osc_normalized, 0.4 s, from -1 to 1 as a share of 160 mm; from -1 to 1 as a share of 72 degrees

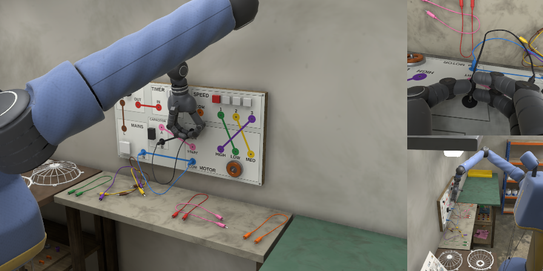R 838 -143 1071, 21 0 -98, -10 99 -2, 1, tips 0 -18 159, 15 6 162, -15 7 161. Base. Camera -398 -933 1526, 83 48 -29, 50 -87 -1

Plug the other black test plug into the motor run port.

[0.020, -0.001, 0.020, 0.000, 0.000, 0.000, 1.00, 0.000, 0.000, 0.000, 0.000, 0.000, 0.000, 0.000, 0.000, 0.000, 0.000, 0.000, 0.000]
